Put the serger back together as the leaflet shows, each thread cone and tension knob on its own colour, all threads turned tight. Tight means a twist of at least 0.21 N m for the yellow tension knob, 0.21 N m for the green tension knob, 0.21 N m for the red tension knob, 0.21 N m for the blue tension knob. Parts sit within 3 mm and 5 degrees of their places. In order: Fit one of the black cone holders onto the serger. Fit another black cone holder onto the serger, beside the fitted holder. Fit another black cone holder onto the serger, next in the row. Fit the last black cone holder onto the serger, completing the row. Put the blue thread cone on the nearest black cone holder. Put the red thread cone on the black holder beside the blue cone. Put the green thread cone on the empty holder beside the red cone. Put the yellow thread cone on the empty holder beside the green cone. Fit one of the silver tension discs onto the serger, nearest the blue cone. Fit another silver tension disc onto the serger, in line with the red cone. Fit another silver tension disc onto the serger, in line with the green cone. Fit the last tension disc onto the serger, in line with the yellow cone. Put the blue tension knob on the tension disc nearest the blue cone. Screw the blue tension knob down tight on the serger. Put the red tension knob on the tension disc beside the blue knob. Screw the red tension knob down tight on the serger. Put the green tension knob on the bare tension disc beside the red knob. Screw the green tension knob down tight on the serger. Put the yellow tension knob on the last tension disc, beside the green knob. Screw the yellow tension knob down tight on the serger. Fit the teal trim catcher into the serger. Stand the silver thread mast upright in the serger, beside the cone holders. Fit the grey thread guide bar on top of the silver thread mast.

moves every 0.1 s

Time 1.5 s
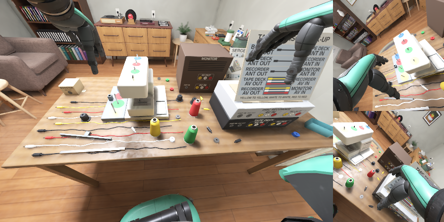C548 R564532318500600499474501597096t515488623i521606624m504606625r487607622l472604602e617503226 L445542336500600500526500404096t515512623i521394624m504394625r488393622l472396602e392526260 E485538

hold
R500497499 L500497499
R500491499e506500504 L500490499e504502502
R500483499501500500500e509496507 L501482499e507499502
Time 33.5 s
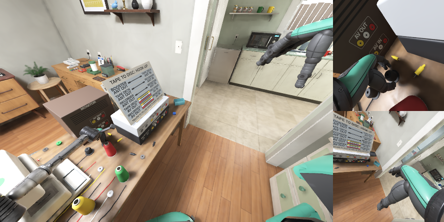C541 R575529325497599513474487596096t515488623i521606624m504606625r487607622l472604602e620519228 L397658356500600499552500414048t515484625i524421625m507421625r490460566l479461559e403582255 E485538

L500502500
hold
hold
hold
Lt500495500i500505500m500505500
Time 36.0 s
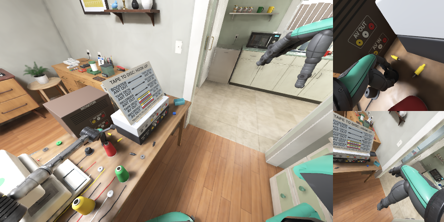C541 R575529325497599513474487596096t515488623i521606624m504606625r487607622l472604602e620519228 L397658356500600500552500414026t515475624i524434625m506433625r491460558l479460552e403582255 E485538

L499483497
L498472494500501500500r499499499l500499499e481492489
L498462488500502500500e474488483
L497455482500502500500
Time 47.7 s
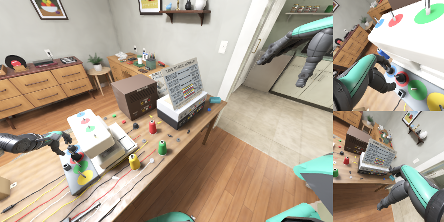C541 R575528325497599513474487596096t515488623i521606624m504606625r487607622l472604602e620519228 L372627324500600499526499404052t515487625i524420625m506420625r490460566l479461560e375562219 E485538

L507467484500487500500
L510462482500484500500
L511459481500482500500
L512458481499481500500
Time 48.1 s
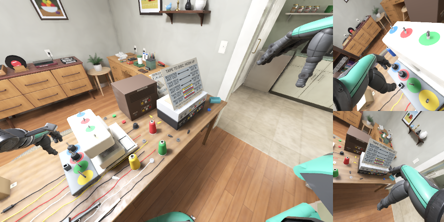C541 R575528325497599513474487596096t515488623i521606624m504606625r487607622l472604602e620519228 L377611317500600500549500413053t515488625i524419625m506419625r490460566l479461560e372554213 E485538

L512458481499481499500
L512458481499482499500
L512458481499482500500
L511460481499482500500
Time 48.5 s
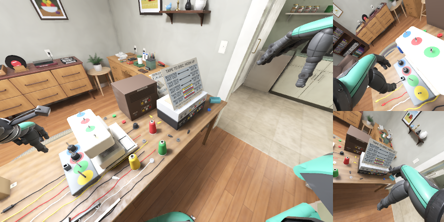C541 R575528325497599513474487596096t515488623i521606624m504606625r487607622l472604602e620519228 L381595310500600500568500426053t515488625i523419625m506419625r490460566l479461560e371548210 E485538

L511463483499484500500
L509472487499487499500
L506481492499491499500
L503490496
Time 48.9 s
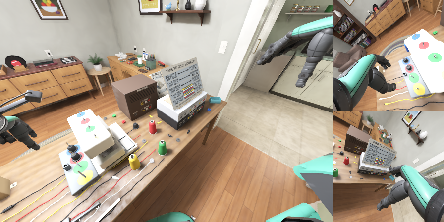C541 R575529325497599513474487596096t515488623i521606624m504606625r487607622l472604602e620519228 L385583304500600500581500441053t515488625i523419625m506419625r490460566l479461560e371547211 E485538

hold
hold
L500500500500500500500
Le500497500
hold
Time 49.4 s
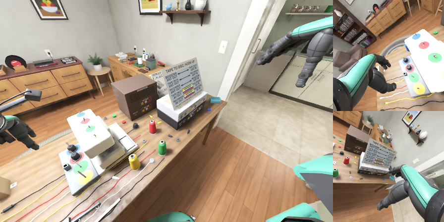C541 R575529325497599513474487596096t515488623i521606624m504606625r487607622l472604602e620519228 L385583304500600500581499442053t515488625i523419625m506419625r490460566l479461560e371547212 E485538

hold
hold
B503495500
B508487501
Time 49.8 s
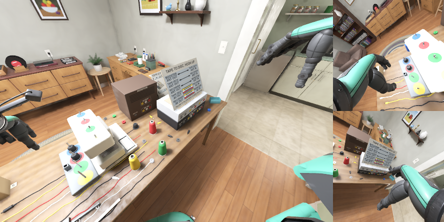C541 R575529325497599513474487596096t515488623i521606624m504606625r487607622l472604602e620519228 L385583304501600500581499442053t515488625i523419625m506419625r490460566l479461560e371547212 E485538

B513477501
B518469501
B523460500
B527453501
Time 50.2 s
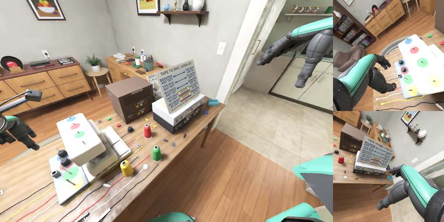C541 R575529325497599513474487596096t515488623i521606624m504606625r487607622l472604602e620519228 L385583304501600500581499442053t515488625i523419625m506419625r490460566l479461560e371547212 E485538

B530448501
B532444501
B534441501
B534440502
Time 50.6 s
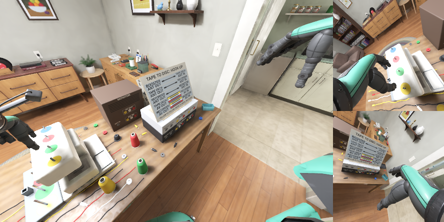C541 R575529325497599513474487596096t515488623i521606624m504606625r487607622l472604602e620519228 L385583304501600500581499442053t515488625i523419625m506419625r490460566l479461560e371547212 E485538

B534441501
B533443501
B531447501
L498500499 B527452501
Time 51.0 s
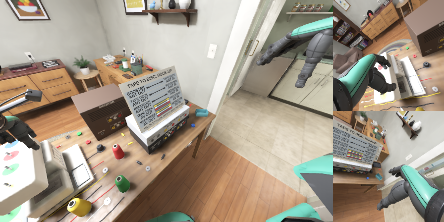C541 R575529325496599513474487596096t515488623i521606624m504606625r487607622l472604602e619519227 L385583304500600499581500442053t515488625i523419625m506419625r490460566l479461560e370547211 E485538

B523459501
B519467501
B514476500
B508485500
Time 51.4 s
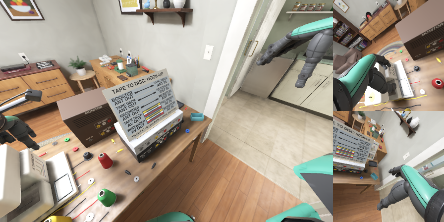C541 R575529325496599513474487596096t515488623i521606624m504606625r487607622l472604602e619519227 L384582304500600499581500442053t515488625i523419625m506419625r490460566l479461560e370546211 E485538

hold
hold
hold
hold
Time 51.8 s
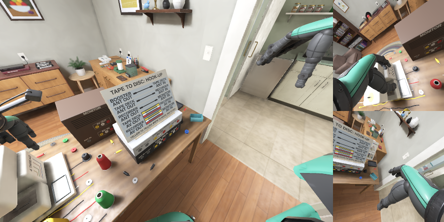C541 R575529325497599513474487596096t515488623i521606624m504606625r487607622l472604602e620519228 L385583304500600500581500442053t515488625i523419625m506419625r490460566l479461560e371547212 E485538

hold
L501507505500498500500
L499515507500495500500
L498527510500491500500
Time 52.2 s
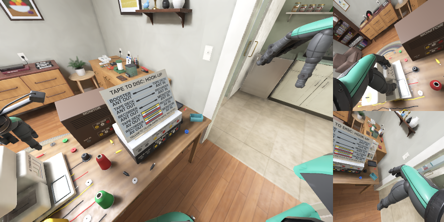C541 R575529325496599513474487596096t515488623i521606624m504606625r487607622l472604602e619519227 L384586305501600500583499444053t515488625i523419625m506419625r490460566l479461560e371549213 E485538

L496536514500488500500
L497543518500486500500
L497545520500485501500
L498546520500485501500
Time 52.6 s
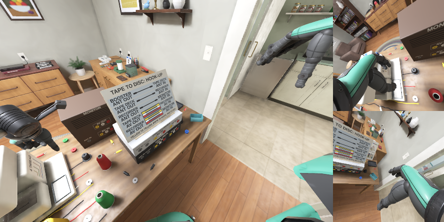C541 R575529325497599513474487596096t515488623i521606624m504606625r487607622l472604602e620519228 L383600311501600500591499459053t515488625i523419625m506419625r490460566l479461560e375561223 E485538

L497546519500485501500
L497546518500485500500
L497546519500485500500
L497546519500485501500e521520527
